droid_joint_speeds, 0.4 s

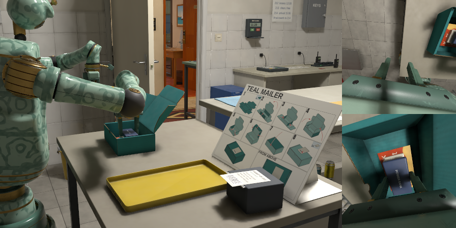R joints 83 13 -80 94 113 -119 32, 473 -12 55, -1 0 -100, 100 -7 -1, 55. L joints 83 58 -61 128 142 -136 109, 405 250 162, -1 1 -100, -17 -98 0, 46. Torso joints 256. Base. Camera 13 -1315 478, 44 87 -25, 89 -45 0

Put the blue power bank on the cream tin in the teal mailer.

[-0.03, -0.01, -0.01, -0.03, -0.06, 0.02, -0.04, 0.31, 0.00, 0.00, 0.00, 0.00, 0.00, 0.00, 0.00, 0.58, 0.000, 0.000, 0.000, 0.000]
